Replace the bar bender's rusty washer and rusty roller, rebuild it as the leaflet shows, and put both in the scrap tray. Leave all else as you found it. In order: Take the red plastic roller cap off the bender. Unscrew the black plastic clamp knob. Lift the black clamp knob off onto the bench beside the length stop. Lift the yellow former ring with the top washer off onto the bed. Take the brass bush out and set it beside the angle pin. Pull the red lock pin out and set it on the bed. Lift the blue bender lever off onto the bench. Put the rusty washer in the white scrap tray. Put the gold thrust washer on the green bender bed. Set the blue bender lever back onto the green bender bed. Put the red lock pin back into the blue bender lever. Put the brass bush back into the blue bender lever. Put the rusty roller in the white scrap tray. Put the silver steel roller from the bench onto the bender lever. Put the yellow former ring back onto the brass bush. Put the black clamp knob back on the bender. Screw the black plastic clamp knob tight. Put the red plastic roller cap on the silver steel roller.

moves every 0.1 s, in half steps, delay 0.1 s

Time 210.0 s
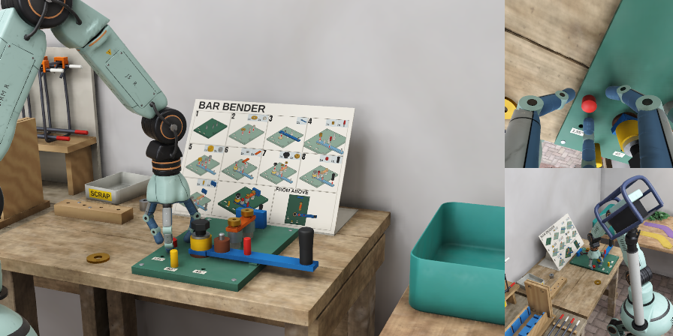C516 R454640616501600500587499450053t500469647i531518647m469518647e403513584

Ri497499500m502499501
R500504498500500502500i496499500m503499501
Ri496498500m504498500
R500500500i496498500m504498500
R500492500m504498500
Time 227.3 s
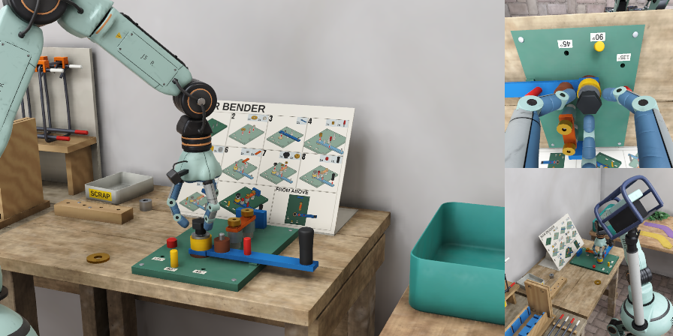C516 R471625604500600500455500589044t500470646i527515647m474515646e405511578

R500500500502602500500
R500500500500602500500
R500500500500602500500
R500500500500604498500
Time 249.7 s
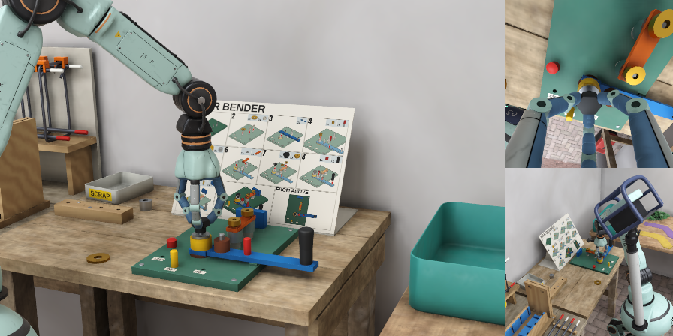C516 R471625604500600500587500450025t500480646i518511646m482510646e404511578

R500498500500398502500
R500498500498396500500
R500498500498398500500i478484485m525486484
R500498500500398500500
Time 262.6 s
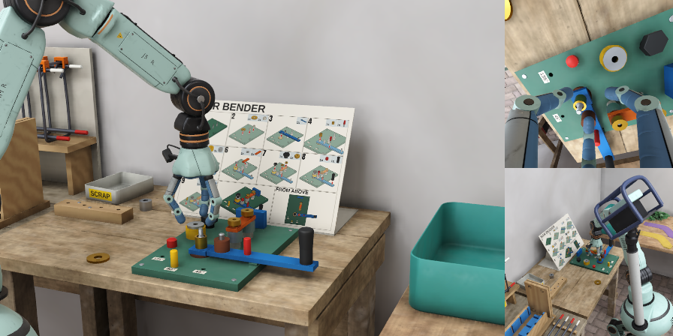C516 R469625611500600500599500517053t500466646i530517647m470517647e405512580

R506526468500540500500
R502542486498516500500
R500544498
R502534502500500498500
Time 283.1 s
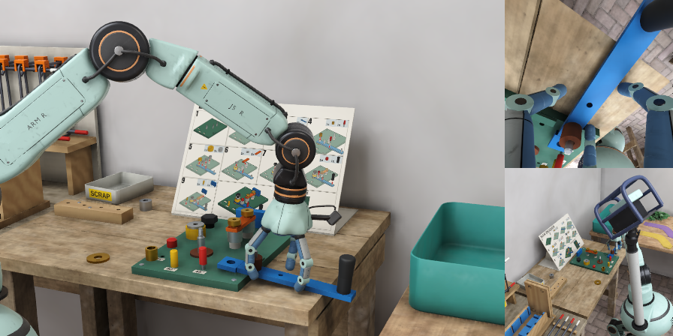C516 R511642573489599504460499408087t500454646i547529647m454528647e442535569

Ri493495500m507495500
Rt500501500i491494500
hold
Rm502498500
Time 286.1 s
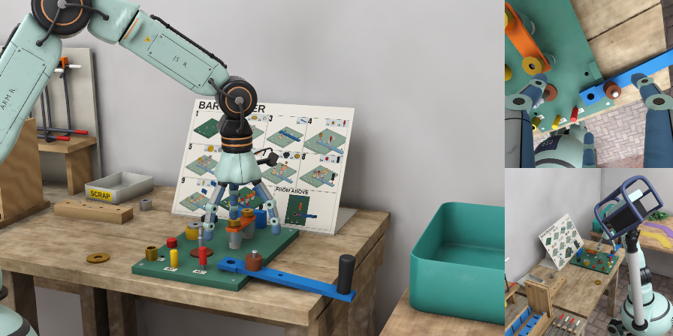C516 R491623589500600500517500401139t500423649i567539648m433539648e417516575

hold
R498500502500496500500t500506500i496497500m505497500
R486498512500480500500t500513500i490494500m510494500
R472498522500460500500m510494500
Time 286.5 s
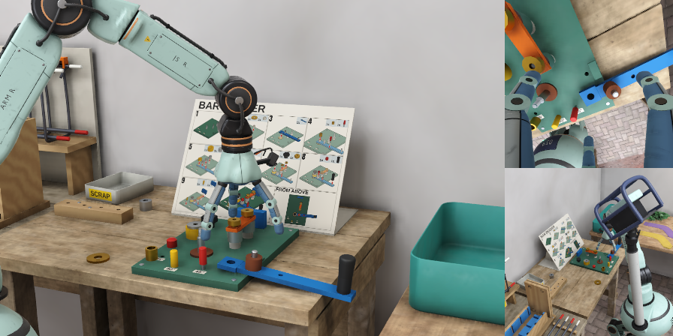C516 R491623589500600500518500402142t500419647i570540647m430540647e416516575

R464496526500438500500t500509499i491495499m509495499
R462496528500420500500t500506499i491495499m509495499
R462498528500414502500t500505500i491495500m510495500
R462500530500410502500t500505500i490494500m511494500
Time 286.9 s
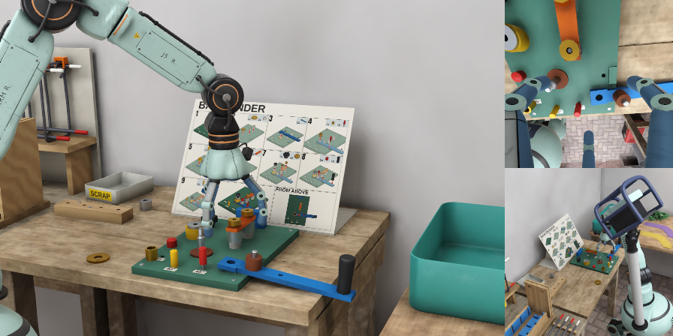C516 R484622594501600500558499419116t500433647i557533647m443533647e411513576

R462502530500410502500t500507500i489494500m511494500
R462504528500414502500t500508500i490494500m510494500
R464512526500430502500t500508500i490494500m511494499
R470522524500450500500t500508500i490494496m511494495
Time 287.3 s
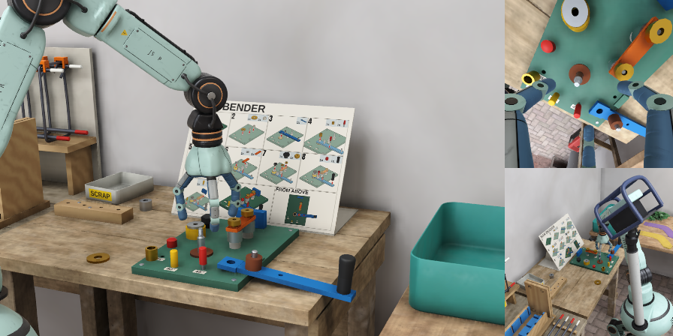C516 R475622601500600500596500473093t500441647i545526647m455526646e406511577

R482542514500474500500t500508500i490494492m510494492
R494558504t500509500i491495491m506497494
R500554500502498502500t500510498i496498494m504498494
R502540500t500512493i497498495m503498495
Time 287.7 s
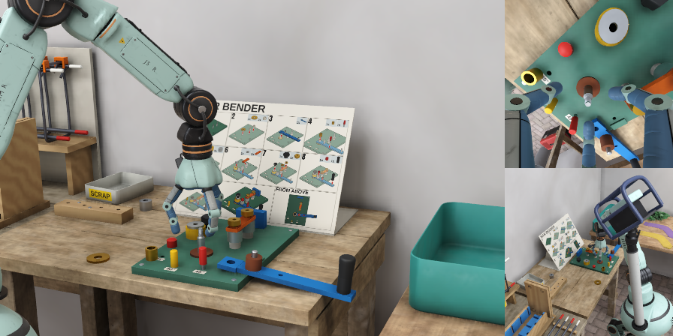C516 R471631604500600499600500496067t500450647i533519640m467519640e408513580

R500522500t500512490i498499497
R500508500t500506494
Rt500504495
Rt500502499i499500500m501499500
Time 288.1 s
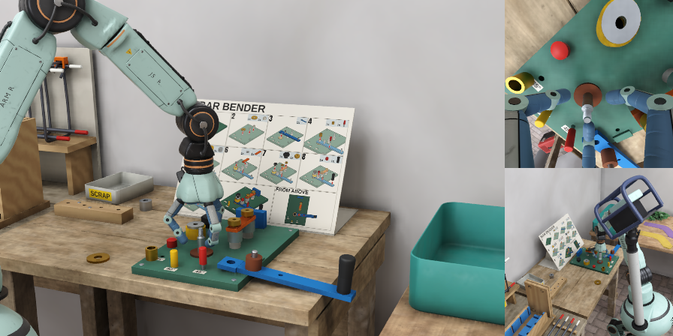C516 R471637604500600500600500497053t500464638i530517635m471517635e411515581

R500502500t500504501i493496497m507496497
R500518500t500499500i500500499m500501500
R500534500t500500498i501501500m499501500
R500534500
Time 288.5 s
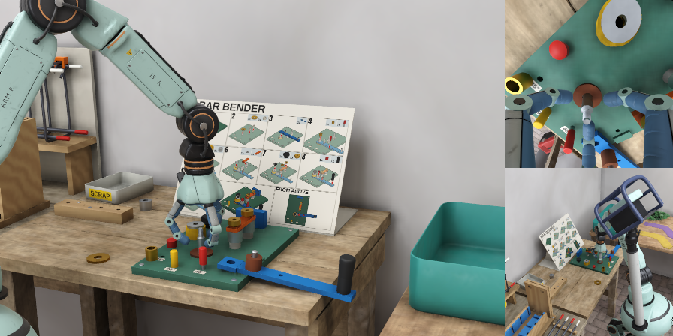C516 R471638604500600500600500497046t500467638i526515634m474515634e412515582

R500526500i502501501
R500514500
hold
hold
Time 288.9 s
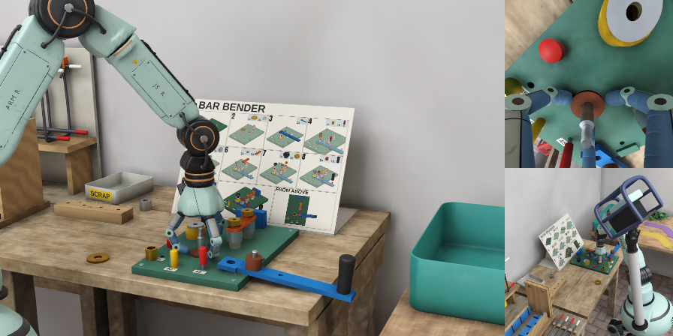C516 R471643604500600500600500497051t500466635i529517634m471517634e415518583

Rt500501500i496497498m504497498
hold
hold
Ri495497499m505497499
hold
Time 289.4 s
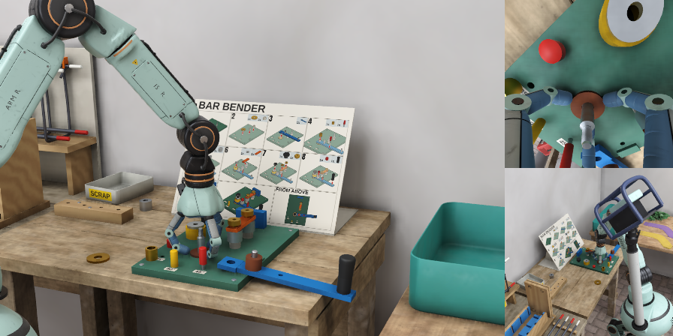C516 R471644604499600500600501497045t500467634i525515633m475514633e415518583

Ri496498500m504498500
Rt500505498i496498498m504498498
Rm505498497
hold
Rt500503499i496498498
hold
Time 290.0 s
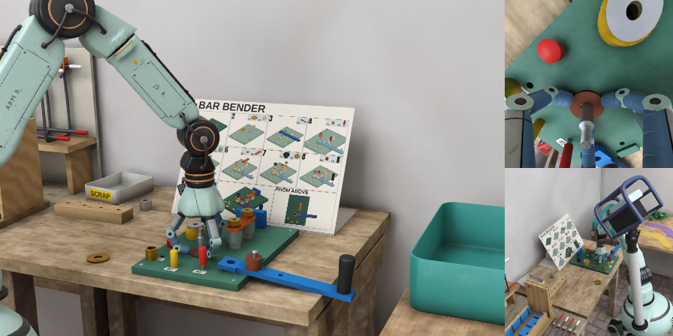C516 R471644604500600500600500497041t500468633i524513632m477513632e415518583

Rm504498499
R500500500
R500498500
R500496500
R500494500
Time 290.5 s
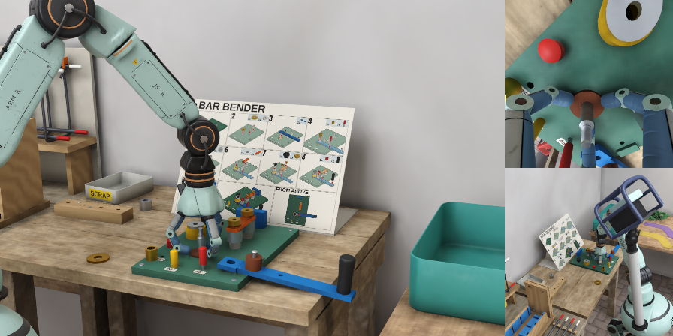C516 R471643604500600500600500497040t500468633i524513632m477513632e414518583

R500490500t500503499i494498497
R500486500t500504499m505497497
R500484500i493497497m506496497
R500480500t500505498i493497496m507496496
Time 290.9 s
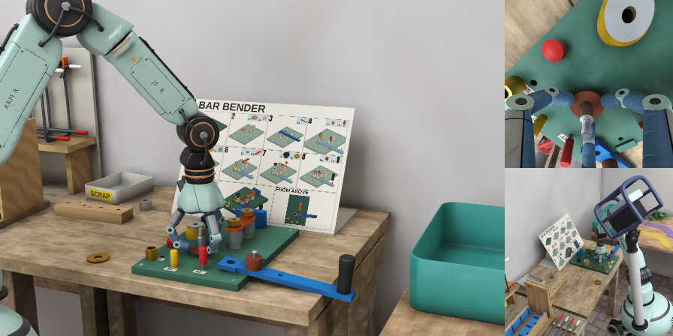C516 R471641604500600500600500497040t500469634i523513632m477513632e413517582

R500472500i492496496m508495496
R500458500t500506497i491496495m508495495
R500448500t500507497m508494495
R498444500i490495495m509494494
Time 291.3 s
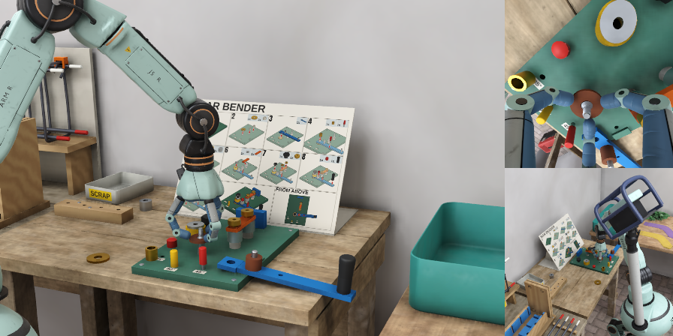C516 R471634604500600500600500497039t500469634i523513632m478513632e410514581

R494444514498502500500t500508497m510493494
R482448536t500509496i489495494
R470464564500504500500i488494494m511493493
R458482586502508500500
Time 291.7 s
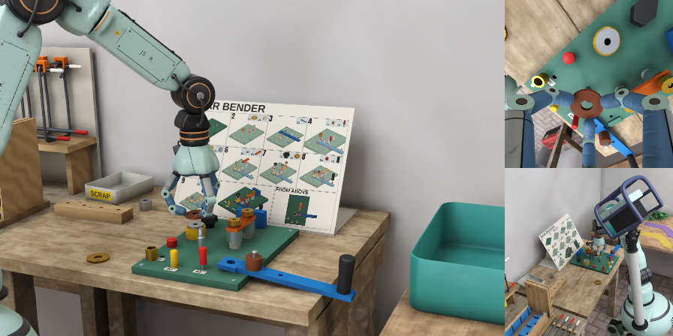C516 R469622610500600500600500496039t500469634i523513632m478513632e403511579

R452498598502510500500
R452506600504512500500
R452512598504514502500
R452512598504514502500
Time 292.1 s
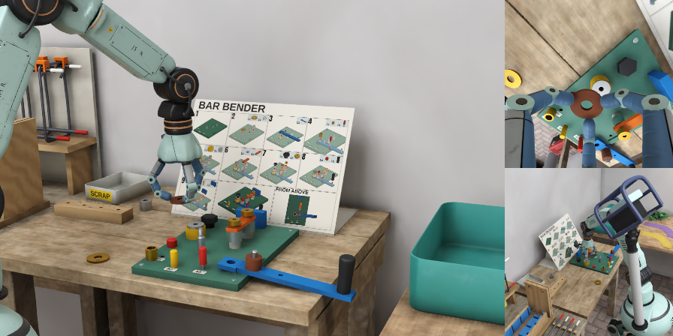C516 R458622631500600501599500487039t500469634i523513632m478513632e400511583

R452512600504514500500
R450512602504516500500
R450514602504516500500
R452514600504514500500
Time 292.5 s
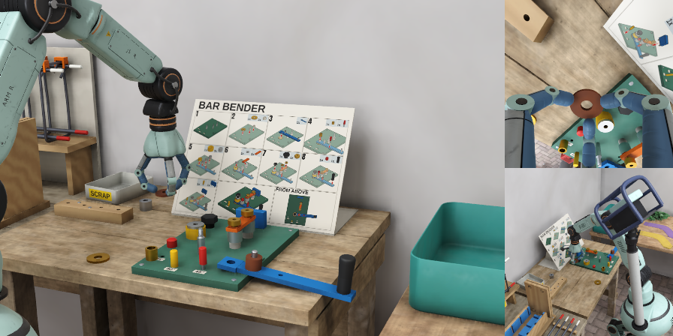C516 R447625653500600502597501476039t500469634i523513632m478513632e400515592

R452512600504514500500
R452512598504514502500
R450512602506516502500
R452512600506516500500
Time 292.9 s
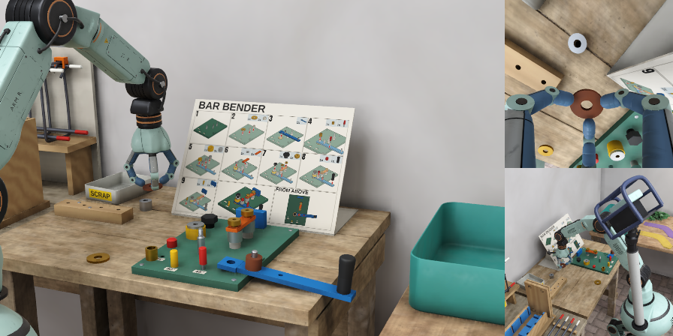C516 R436627675500600504594502466039t500469634i523513632m478513632e400522603

R452512598504514500500
R452512600504514500500
R452512600504514500500
R452512600504514500500
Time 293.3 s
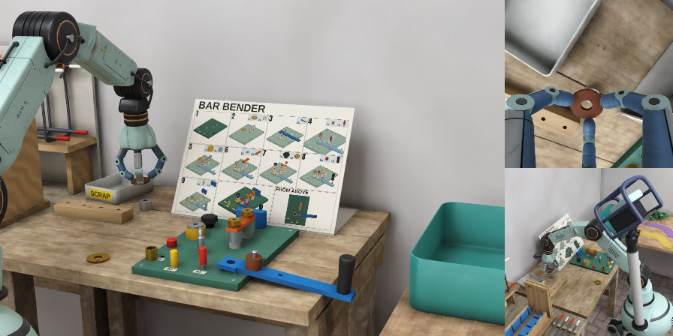C516 R425630697501600506589502455039t500469634i523513632m478513632e398532615

R454512596504514498500
R454512594504512498500i488495493m511492493
R460510582504508500500
R472506560502504500500
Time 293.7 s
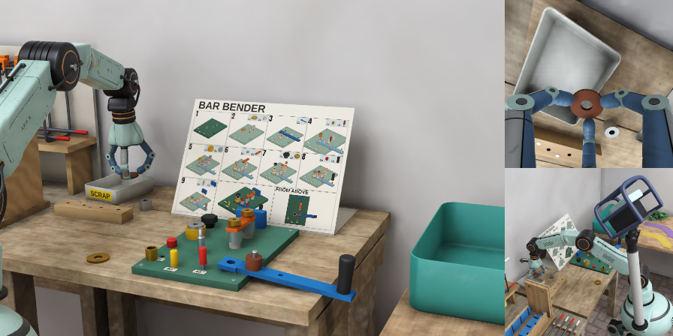C516 R415633717502600507585502447039t500469634i523513632m478513632e394548629

R484502536502502500500
R494502514
hold
hold
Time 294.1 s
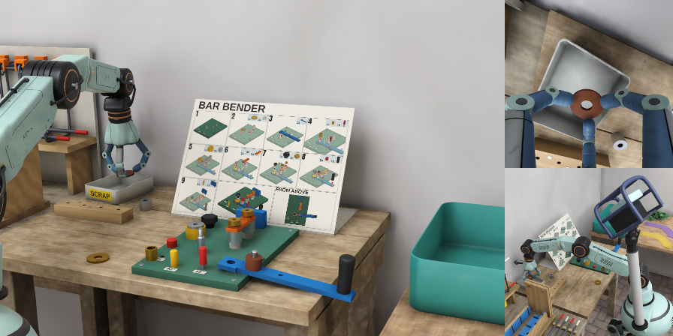C516 R412634724502600508584503446039t500469634i523513632m478513632e392558635

hold
R494518500498500500500
R490536498496500502500
R492546500496500502500
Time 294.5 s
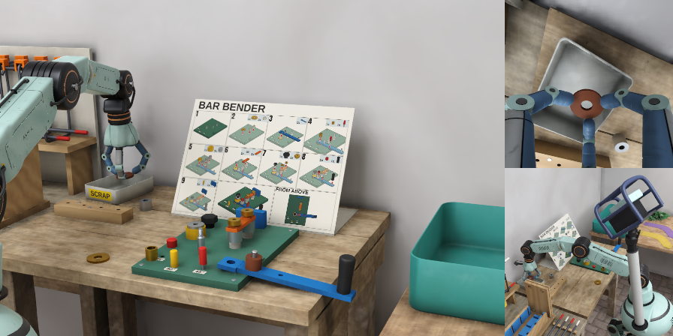C516 R411636724502600507584502446039t500469634i523513632m478513632e392559635

R498546500
R500536500
R500522498
R500510500
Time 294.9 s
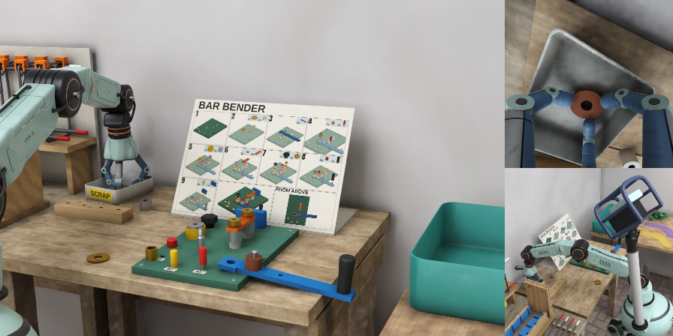C516 R410645724501600506584502446039t500469634i523513632m478513632e392563637

hold
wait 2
R500498500t500505498i494498497m505495497
R500496500t500500501i499500500m501500500
R500488500t500498503i502501500m498501500
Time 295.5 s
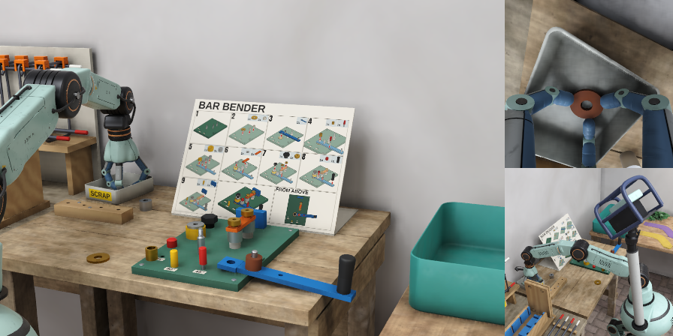C516 R410646724501600506584502446039t500469634i523513632m478513632e392563637

R500478496t500496505i504502500m496502500
R500460484t500498501i507504502m493504502
R502448468t500500499i506503503
R504454436500496500500t500501497m496502502
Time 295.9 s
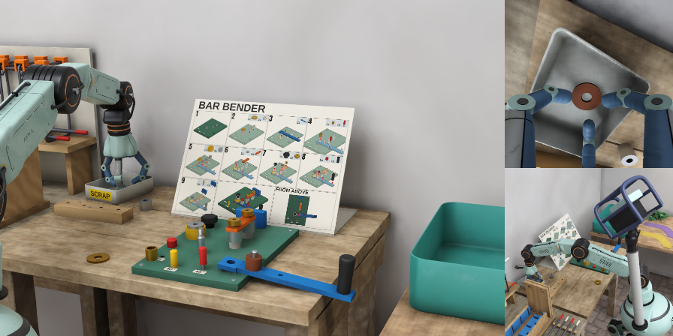C516 R410641722501600506584502446046t500466638i526515632m474515633e392559635

R504470404498494500500
R504484390498492500500
R504494388496492500500
R504498388496490500500
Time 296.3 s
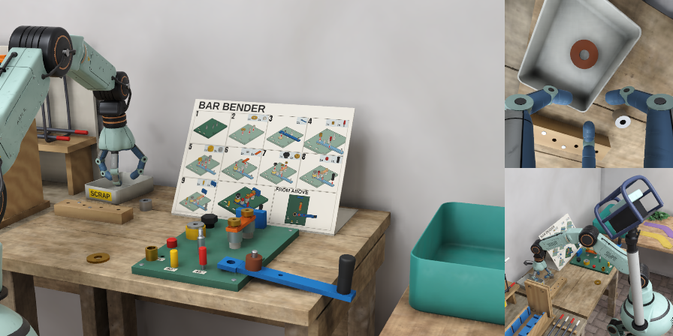C516 R411633704501600506586502449051t500467635i529517635m471517634e392537622

R506500386496490502500
R506500388496490502500
R504500386496490500500
R504500390496490500500
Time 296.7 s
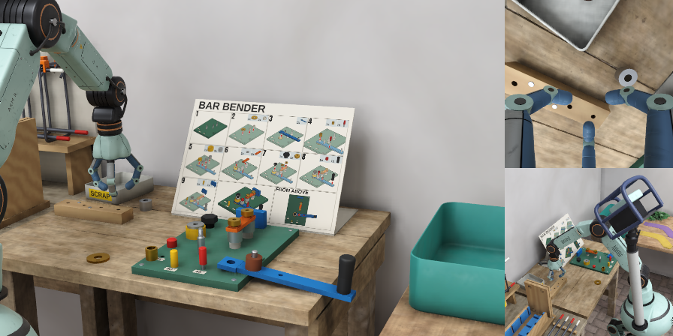C516 R413633680500600505589502455051t500467635i529517635m471517634e391522606

R504500390496490500500
R504500390496490500500
R506500390494490500500
R506500388494490500500
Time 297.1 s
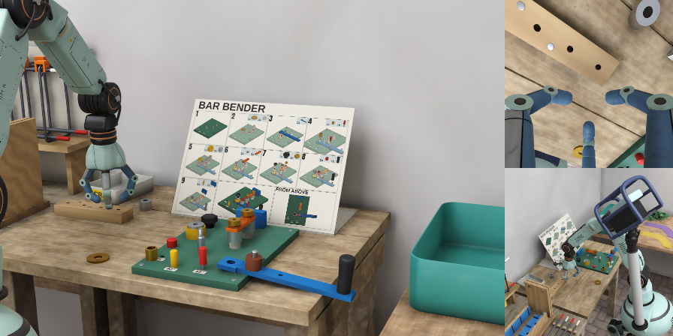C516 R413633656500600504593501462051t500467635i529517635m471517634e389512592

R504502390496490502500
R504502392496490502500
R506506392496492500500
R504516396496492500500
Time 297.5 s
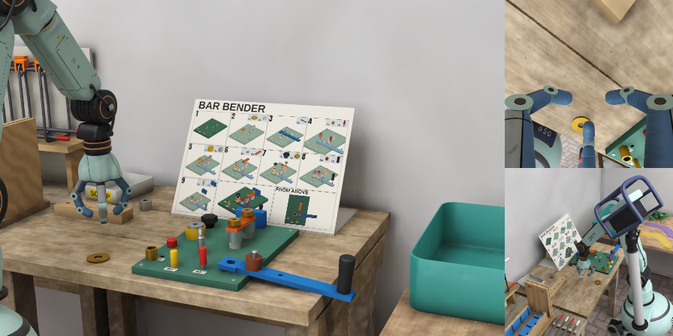C516 R415633631500600502595501470051t500467635i529517635m471517634e385506578

R504526406
R504532438498496500500
R502532470
R500522490
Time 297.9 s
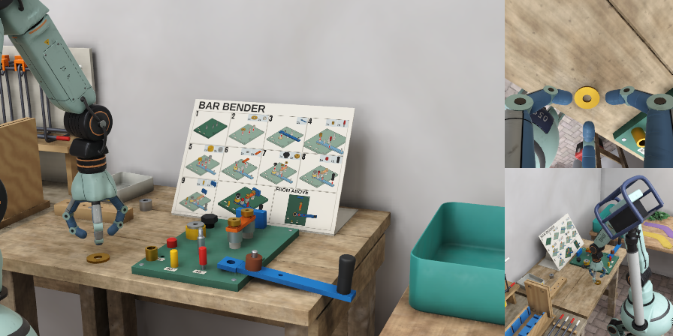C516 R416638612500600501597501474051t500467635i529517635m471517634e383504572

hold
hold
hold
R502518498
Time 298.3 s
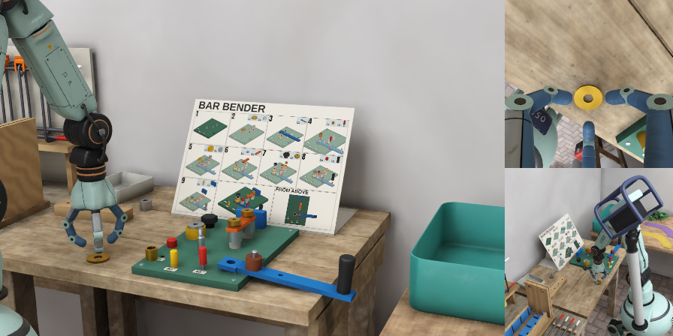C516 R416641610500600500597500474051t500467635i529517635m471517634e385505574

R504536496
R504534496
R502522498
R500512500
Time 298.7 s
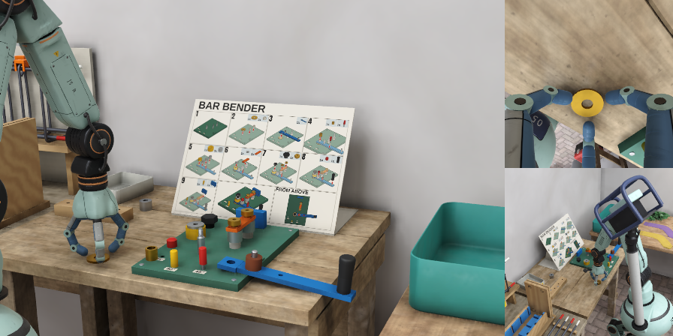C516 R416646609500600500597500474051t500467635i529517635m471517634e388506578

hold
hold
Rt500505498i496498498m505497498
hold
hold
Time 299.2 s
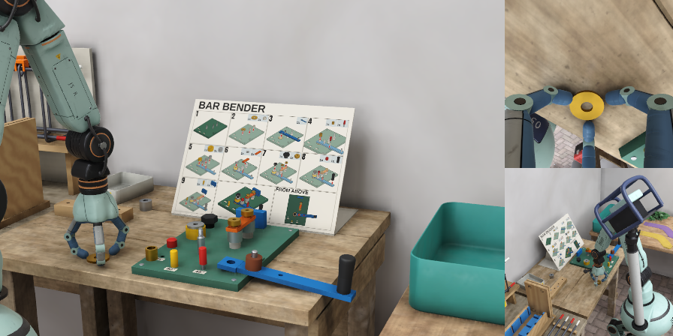C516 R416647609500600500597500474050t500467634i529516634m471516634e389507579

Ri495497499m505497499
Rt500496501m501500500
Rt500497501i499500499m501500499
Rt500501500i496498498m505497498
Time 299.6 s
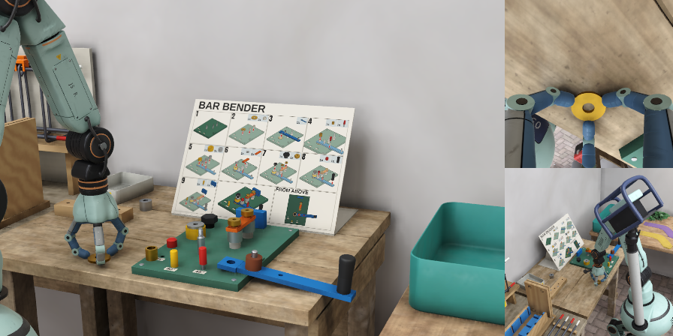C516 R416647609500600500597500474042t500469633i524514633m475514633e389507580

Rm505497497
Rt500503498i496498498m505497498
hold
hold
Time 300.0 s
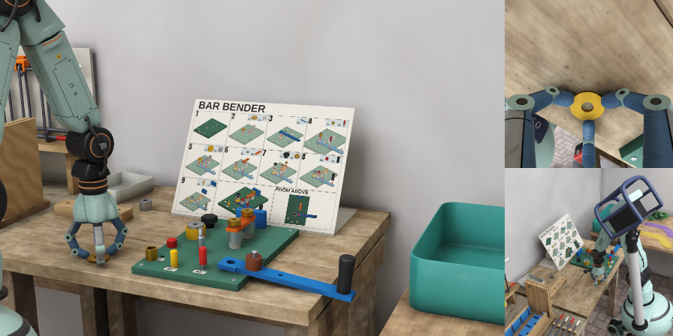C516 R416647609500600500597500474040t500469633i523513632m477513632e389507579

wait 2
R500498500
R500496500
R500496500i496498498
R500492500t500503499i495497498m505497498
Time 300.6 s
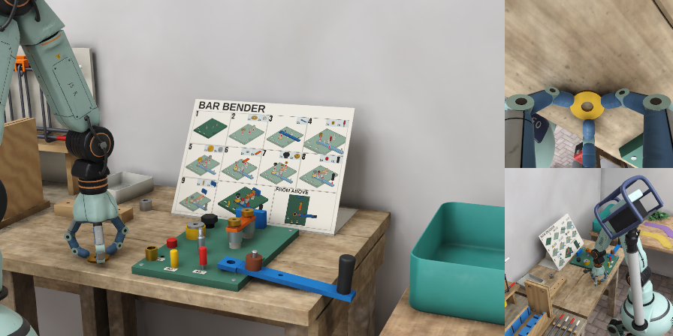C516 R416647609500600500597500474040t500469633i523513632m477513632e389507579

R500486500t500504499i494497498
R502480500i493497497m506497497
R504474500t500505498i493496497m507496497
R518468498500496500500t500506498i492496496m508496496
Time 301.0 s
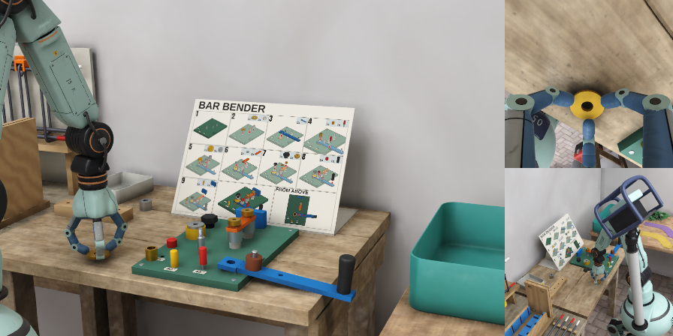C516 R416644609500600500597500474040t500469633i523513632m477513632e387506577

R542460494500492500500t500506497i491495495m509495495
R568458492498490500500t500507497i490495495
R586462492498490500500i490494494m510494494
R596470492500490500500t500508496i489494494m511494494
